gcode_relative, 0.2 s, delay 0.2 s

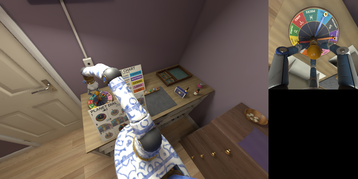R 638 157 142, 0 1 -100, 14 -99 -1, 51, tips 0 -33 146, 30 17 146, -28 16 146. Base. Camera 7 112 809, 56 -33 -76, -50 -87 0

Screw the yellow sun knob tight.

G91 G1 X0.6 Y-0.1 Z-0.1 A-0.2 B-0.1 C22.4 S50.8
